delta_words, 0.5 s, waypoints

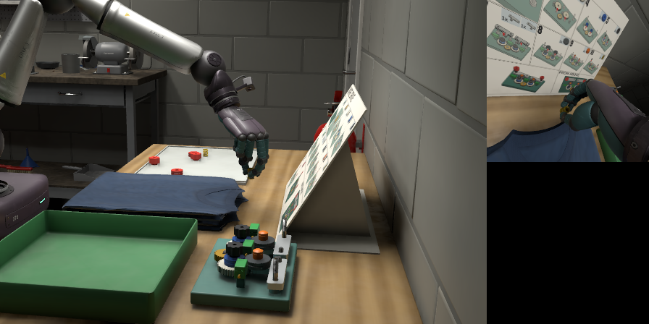R 20 311 1211, 0 100 0, 74 0 -68, 7, tips 16 36 124, 23 59 126, 7 58 126, -10 43 56, -22 42 51. Base. Camera 412, 0 24 97, 100 -2 0

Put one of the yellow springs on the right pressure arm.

R right 16 up 16 near 224 tipaway 0 close 7t500509497i499496499m500495498r500500501l501500500 B500500500
